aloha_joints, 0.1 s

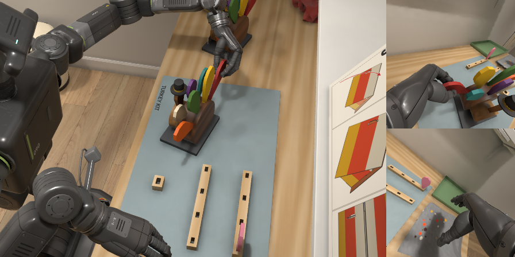R joints 122 65 -72 110 -94 97 -136, 464 -301 292, 0 0 -100, 100 0 0, 96, tips 15 -12 123, 21 106 124, 4 106 125, -13 107 122, -28 104 102. L joints 85 69 -61 77 125 -72 7, 539 341 171, -23 -69 -69, -97 25 7, 6, tips 15 -36 125, 21 -57 126, 4 -58 126, -10 -40 66, -21 -39 60. Torso joints 185. Base. Camera 634 -600 1073, -12 61 -78, 98 19 0
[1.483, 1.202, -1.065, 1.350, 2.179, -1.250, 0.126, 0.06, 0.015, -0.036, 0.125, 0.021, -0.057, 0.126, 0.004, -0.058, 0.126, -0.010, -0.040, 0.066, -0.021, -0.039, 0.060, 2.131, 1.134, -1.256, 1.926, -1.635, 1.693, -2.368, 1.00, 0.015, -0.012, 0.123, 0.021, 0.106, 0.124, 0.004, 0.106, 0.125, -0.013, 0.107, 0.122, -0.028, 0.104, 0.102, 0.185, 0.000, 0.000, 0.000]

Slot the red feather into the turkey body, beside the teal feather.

[1.456, 1.214, -1.067, 1.402, 2.176, -1.206, 0.142, 0.00, 0.014, -0.041, 0.124, 0.021, -0.054, 0.125, 0.004, -0.056, 0.125, -0.010, -0.040, 0.067, -0.021, -0.039, 0.060, 2.131, 1.134, -1.257, 1.926, -1.635, 1.692, -2.369, 1.00, 0.015, -0.012, 0.123, 0.021, 0.106, 0.124, 0.004, 0.106, 0.125, -0.013, 0.107, 0.122, -0.028, 0.104, 0.102, 0.185, 0.000, 0.000, 0.000]
